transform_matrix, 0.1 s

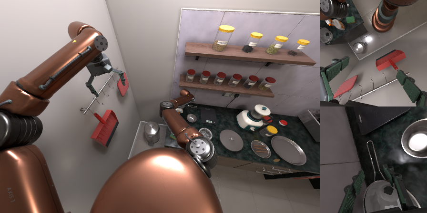R 499 -760 106, 1 -43 -90, -64 69 -34, 62. L 558 -70 660, 0 0 -100, 0 100 0, 138. Camera 45 -43 1076, 50 -35 -79, -57 -82 0
right matrix: -0.769 -0.639 0.011 0.499 -0.580 0.690 -0.434 -0.760 0.270 -0.340 -0.901 0.106; gripper: 0.062
left matrix: -1.000 -0.001 -0.001 0.558 -0.001 1.000 0.000 -0.070 0.001 0.000 -1.000 0.660; gripper: 0.138

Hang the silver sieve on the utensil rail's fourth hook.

right matrix: -0.753 -0.657 0.044 0.499 -0.627 0.696 -0.349 -0.759 0.198 -0.291 -0.936 0.083
